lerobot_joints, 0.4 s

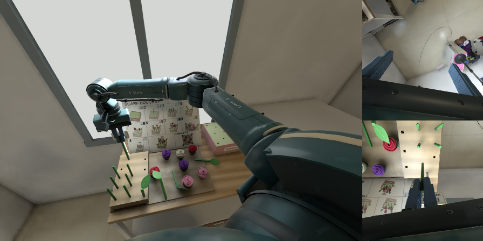R joints 92 18 -92 73 -88 88 -112, 538 -65 227, 1 1 -100, 21 98 1, 7. L joints 128 87 -96 133 115 -112 78, 268 337 359, 0 -1 -100, -48 88 -1, 110. Torso joints 413. Base. Head -36 37. Camera 100 -50 595, 65 -46 -60, -58 -81 0
{"right_j1.pos": 92.3, "right_j2.pos": 17.5, "right_j3.pos": -92.5, "right_j4.pos": 73.3, "right_j5.pos": -87.6, "right_j6.pos": 88.4, "right_j7.pos": -112.2, "right_grip.pos": 6, "left_j1.pos": 128.0, "left_j2.pos": 87.4, "left_j3.pos": -95.7, "left_j4.pos": 132.7, "left_j5.pos": 114.8, "left_j6.pos": -111.7, "left_j7.pos": 78.5, "left_grip.pos": 100, "t1.pos": 413.2, "forward.pos": 0.0, "left.pos": 0.0, "turn_left.pos": 0.0, "pan.pos": -35.6, "tilt.pos": 37.1}

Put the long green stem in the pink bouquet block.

{"right_j1.pos": 93.7, "right_j2.pos": 34.9, "right_j3.pos": -91.7, "right_j4.pos": 87.0, "right_j5.pos": -86.9, "right_j6.pos": 90.2, "right_j7.pos": -104.9, "right_grip.pos": 0, "left_j1.pos": 128.0, "left_j2.pos": 87.4, "left_j3.pos": -95.7, "left_j4.pos": 132.7, "left_j5.pos": 114.8, "left_j6.pos": -111.7, "left_j7.pos": 78.5, "left_grip.pos": 100, "t1.pos": 413.2, "forward.pos": -0.2, "left.pos": -0.1, "turn_left.pos": 0.0, "pan.pos": -35.5, "tilt.pos": 37.1}
